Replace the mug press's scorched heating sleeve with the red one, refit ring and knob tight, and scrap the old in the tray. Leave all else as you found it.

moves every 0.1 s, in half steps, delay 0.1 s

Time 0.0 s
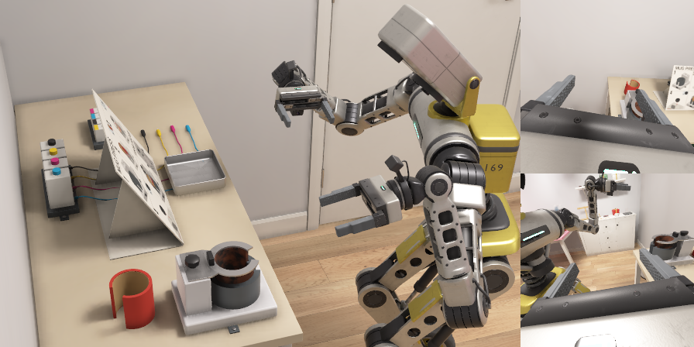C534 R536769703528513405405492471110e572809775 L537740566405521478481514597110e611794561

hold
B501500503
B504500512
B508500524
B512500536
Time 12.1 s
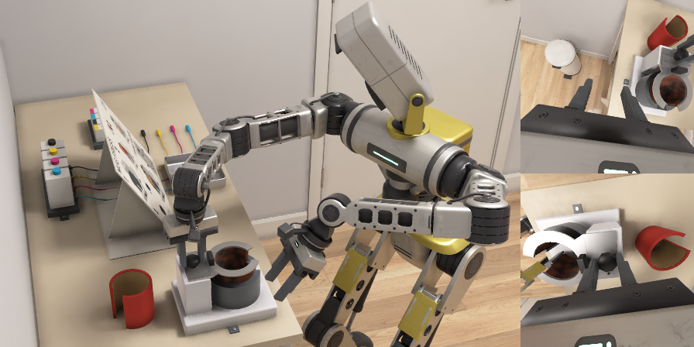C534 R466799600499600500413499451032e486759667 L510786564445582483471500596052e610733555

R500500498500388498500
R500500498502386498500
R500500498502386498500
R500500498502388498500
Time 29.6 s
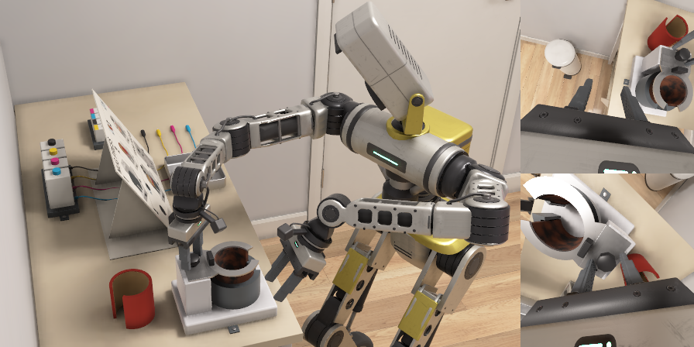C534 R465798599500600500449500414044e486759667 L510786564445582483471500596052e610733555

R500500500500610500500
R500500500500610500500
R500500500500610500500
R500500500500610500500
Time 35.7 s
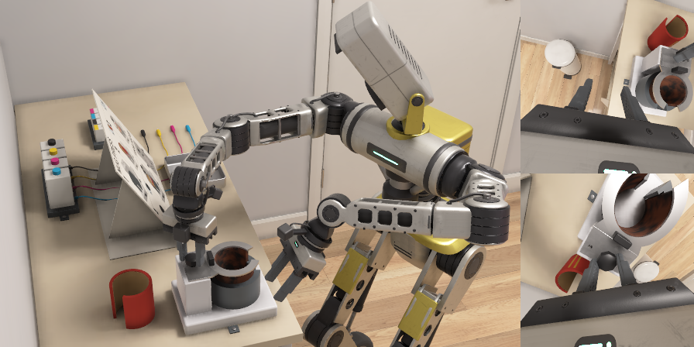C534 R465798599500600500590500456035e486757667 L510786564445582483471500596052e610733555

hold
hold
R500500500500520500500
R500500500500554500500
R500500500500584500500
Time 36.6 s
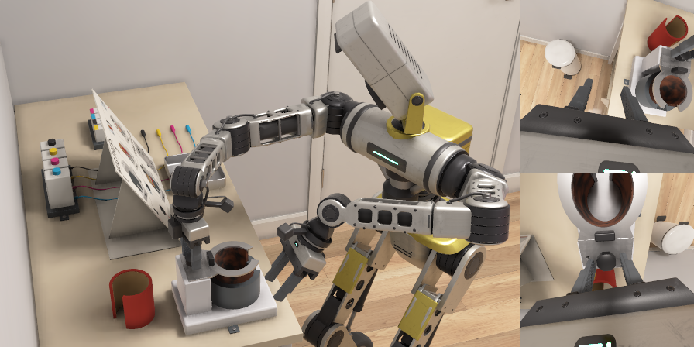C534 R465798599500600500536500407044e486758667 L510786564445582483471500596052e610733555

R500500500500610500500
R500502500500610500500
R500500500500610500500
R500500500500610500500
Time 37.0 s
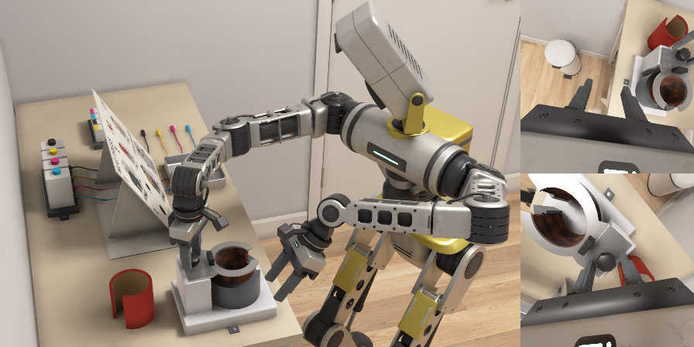C534 R465798599500600500457500410044e486758667 L510786564445582483471500596052e610733555

R500500500500610500500
R500500500500610500500
R500500500500610500500
R500500500500608500500
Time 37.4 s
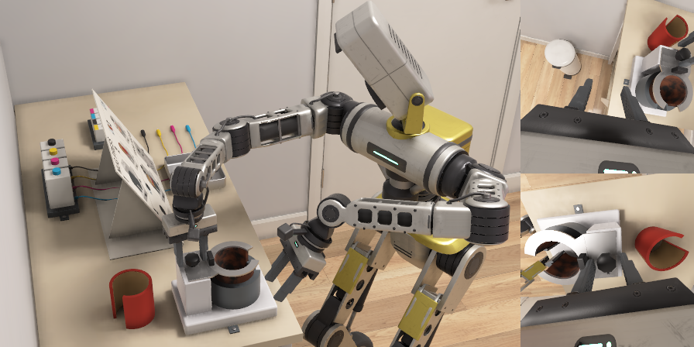C534 R465798599500600500405500468044e486759667 L510786564445582483471500596052e610733555

R500500500500608500500
R500500500500610500500
R500500500500610500500
R500500500500610500500
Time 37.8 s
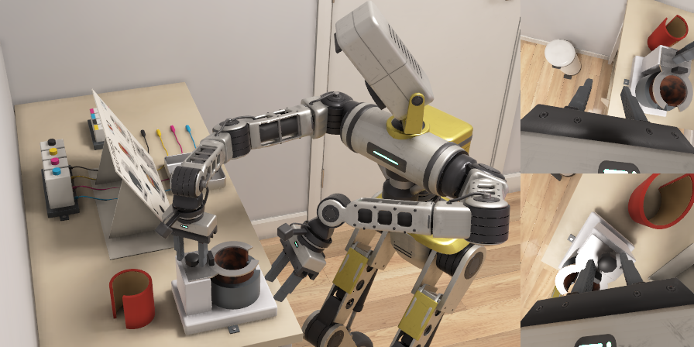C534 R465798599500600500411500546044e486759667 L510786564445582483471500596052e610733555

R502500500500610500500e500508496
R502500500500610500500
R500500500500610500500
R498500500500610500500
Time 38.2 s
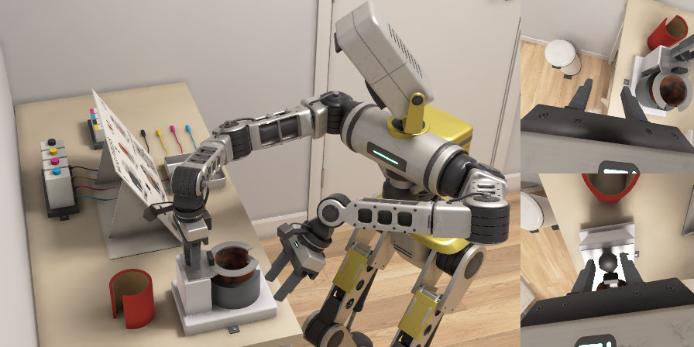C534 R466798599500600500472500596044e486761666 L510786564445582483471500596052e610732555

R500500500502610500500
R500500500502610500500
R500500500500610500500
R500500500500604500500
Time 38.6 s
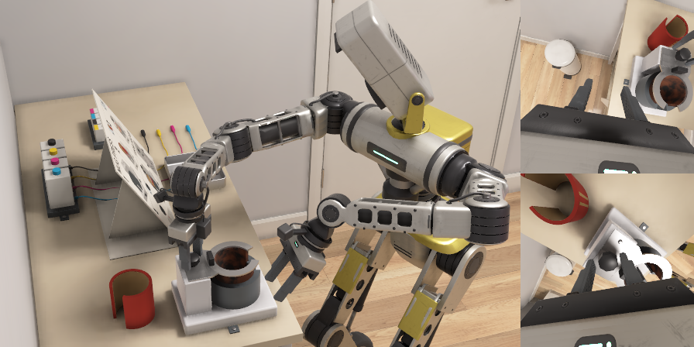C534 R465798599500600500551500586044e487761666 L510786564445582483471500596052e610733555

R500500500500596500500
R500500500500570500500
R500502500500534500500
R500500500
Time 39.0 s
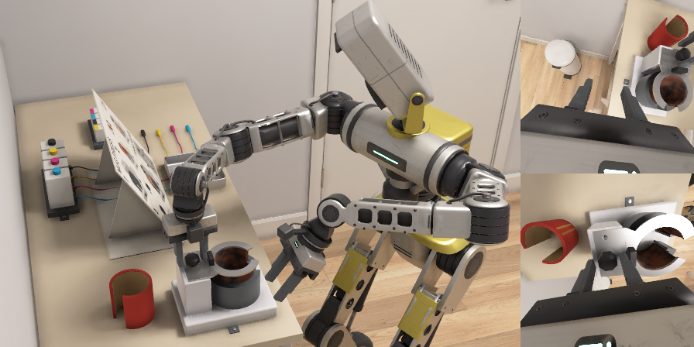C534 R465798599500600500593500536044e487762665 L510786564445582483471500596052e610733555

hold
R500500500500500500460
R500500500500500500460
R498500500500500500467
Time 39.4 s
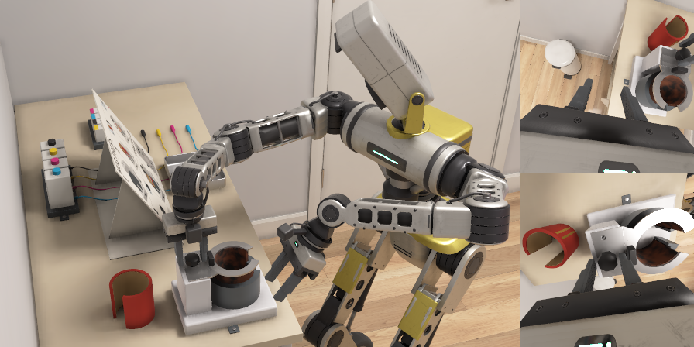C534 R466798599500600500595500532033e487762665 L510786564445582483471500596052e610733555

hold
R498500500500494502500
R498500500500464500500
R498500500500428500500
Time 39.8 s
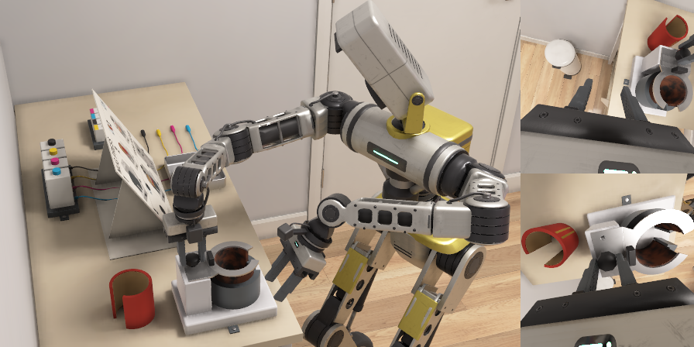C534 R466798599500600500593500536032e487762665 L510786564445582483471500596052e610733555

R498500500500404500500
R498498500500394500500
R498498498500390500500
R498498498500388500500e502502500
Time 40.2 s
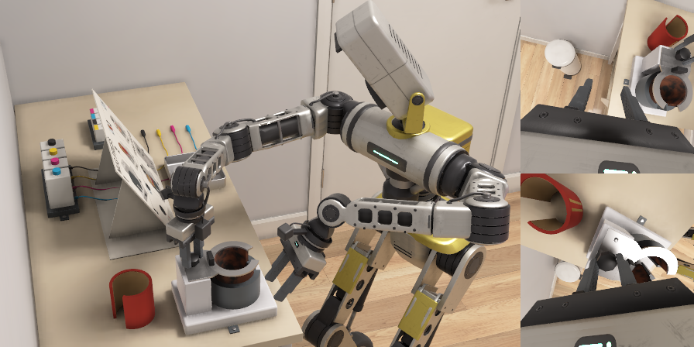C534 R466798600500600500548500588032e487761666 L510786564445582483471500596052e610733555

R496498498500386500500
R496498498500386500500
R496498498500388500500
R496498496498388500500
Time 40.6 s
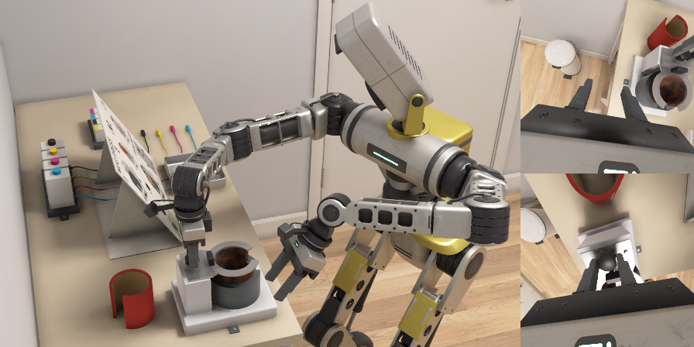C534 R466798600500600501468499595032e486761666 L510786564445582483471500596052e610733555

R498498496498388500500
R498498496498388500500
R498498496498386500500
R498498494498386500500
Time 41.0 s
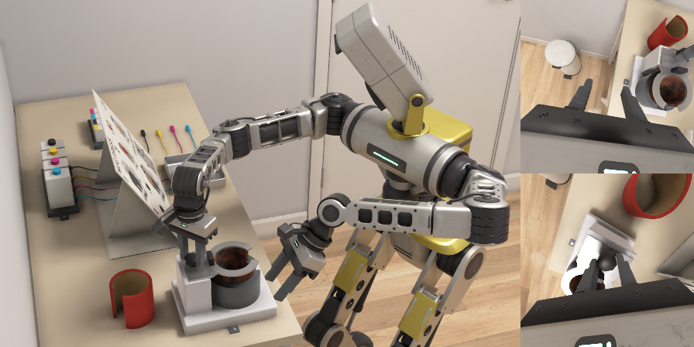C534 R466798600500600501409500542032e486760667 L510786564445582483471500596052e610733555

R498498494498388500500
R500496494500388498500
R500496494500386498500
R500496494498386498500
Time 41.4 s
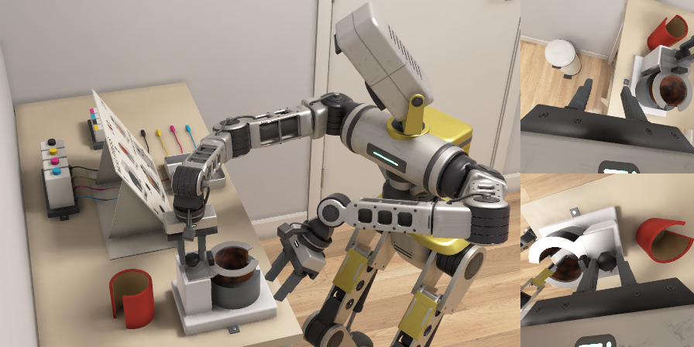C534 R465798600499600501407500462032e486759667 L510786564445582483471500596052e610733555

R500496494498386498500
R502496496500386498500
R502496496500388498500
R502496496500388498500
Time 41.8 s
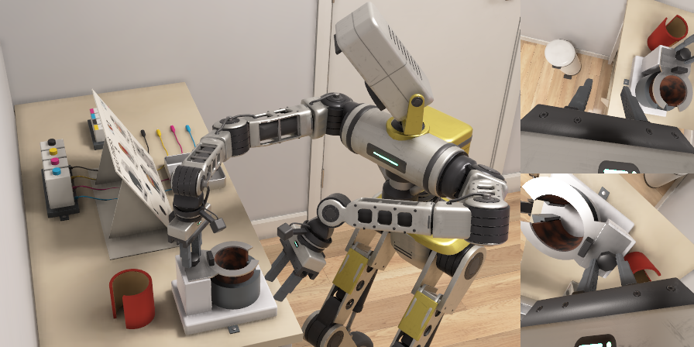C534 R465798600499600500465500406032e486758667 L510786564445582483471500596052e610733555

R502496496500386498500
R502496498502388500500
R502498498500398500500
R502498498500412500500
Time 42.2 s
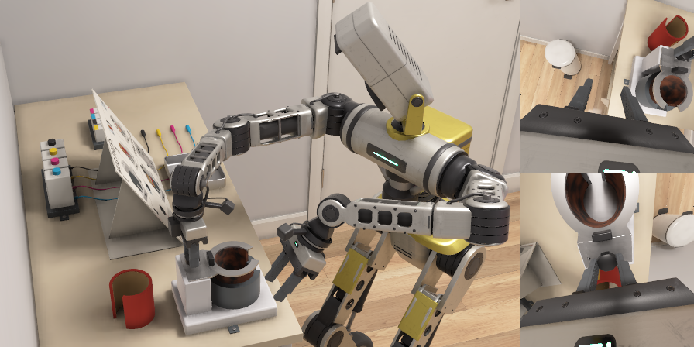C534 R465797599500600500544500410032e486757667 L510786564445582483471500596052e610733555

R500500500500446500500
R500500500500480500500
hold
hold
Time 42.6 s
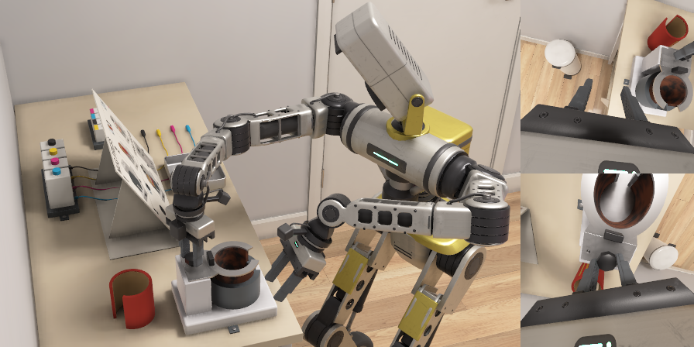C534 R465797599500600500570500429032e486757667 L510786564445582483471500596052e610733555

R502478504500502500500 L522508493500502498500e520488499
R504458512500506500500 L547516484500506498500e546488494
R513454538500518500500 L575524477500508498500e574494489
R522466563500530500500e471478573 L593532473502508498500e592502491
